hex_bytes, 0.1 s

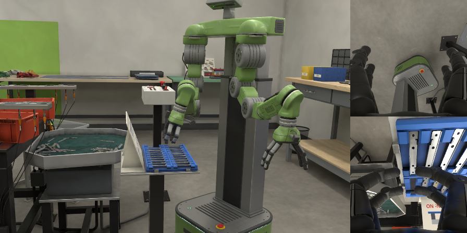R -26 401 1511, -32 95 -4, 13 0 -99, 22, tips 18 -20 131, 18 18 131, -18 17 130, -18 -17 130. L 415 400 1204, 0 100 0, -100 0 -4, 126, tips 18 74 147, 18 -74 147, -18 -74 147, -18 74 147. Base. Camera 514, 0 18 98, 100 -2 0

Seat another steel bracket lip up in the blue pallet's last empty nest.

70C72884D800800800CE1800800800800800800800800800800800800800800800800800800000800800800800800800800800800800800800800800800
